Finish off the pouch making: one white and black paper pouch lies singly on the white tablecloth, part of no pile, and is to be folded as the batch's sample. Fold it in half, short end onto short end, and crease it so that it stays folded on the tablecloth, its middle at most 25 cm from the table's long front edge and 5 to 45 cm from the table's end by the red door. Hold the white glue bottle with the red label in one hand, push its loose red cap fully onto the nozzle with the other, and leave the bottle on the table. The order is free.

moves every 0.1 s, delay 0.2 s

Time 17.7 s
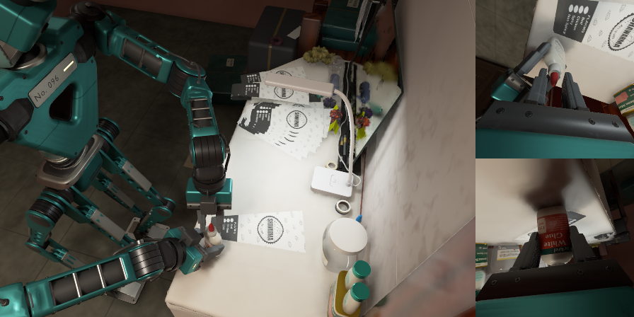C552 R484697338554567551431500572050e394633278 L484680337499597474600500497028e466639422

hold
hold
L499492501504500500500
L499485502509500500500
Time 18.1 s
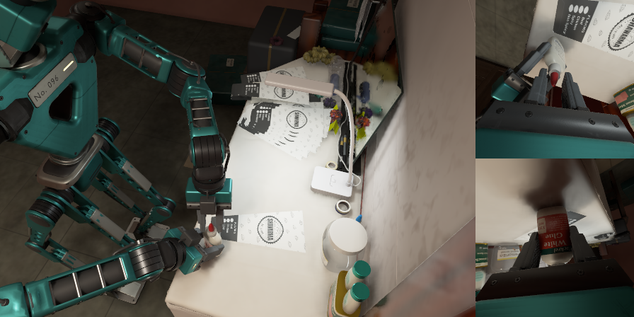C552 R484697338554567551431500572050e394633278 L484680337499597474600500497028e466639422

L499484501511500500500
L499487501509500500500
L499492501505500499500
hold
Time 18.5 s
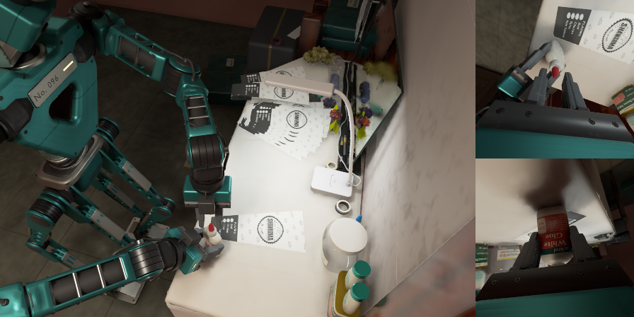C552 R484697338554567551431500572050e394633278 L483674338499599487600500497028e464633416

hold
L500500500500500500472
hold
hold
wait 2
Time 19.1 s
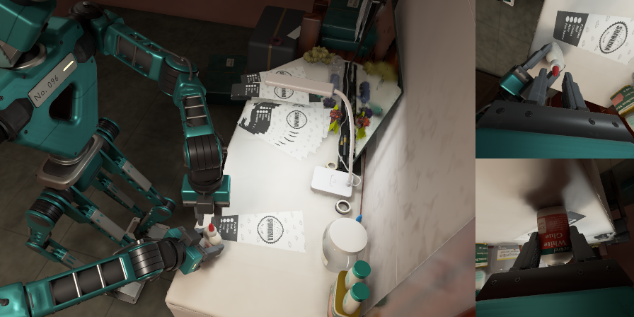C552 R484697338554567551431500572050e394633278 L483673338500599489600500497027e463631414

hold
hold
hold
L500504500
